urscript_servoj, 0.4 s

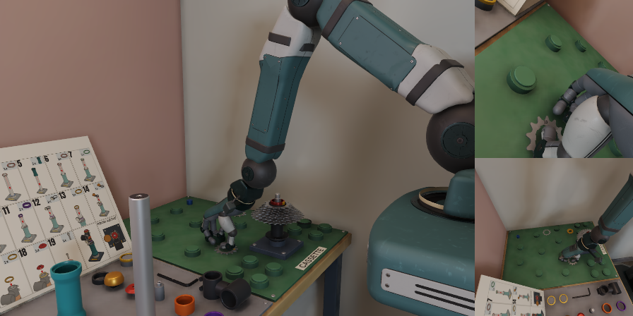R joints 7 44 121 -22 0, 561 -47 0, 0 0 -100, 99 -12 0, 10, tips 18 29 106, 18 65 107, 6 43 74. Torso joints 646. Base. Camera 4 632 405, 58 -79 -20, -81 -59 -1
servoj([0.1242, 0.7678, 2.1131, -0.3818, 0.0005])
rq_move(227)
set_thumb([0.018, 0.029, 0.106])
set_index([0.018, 0.065, 0.107])
set_middle([0.006, 0.043, 0.074])
set_torso([0.646])
set_base([0.000, 0.000, 0.0000])

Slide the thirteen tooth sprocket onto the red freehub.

servoj([0.1260, 0.7923, 2.1046, -0.3993, -0.0002])
set_thumb([0.018, 0.029, 0.107])
set_index([0.017, 0.065, 0.107])
set_base([0.000, 0.000, 0.0003])
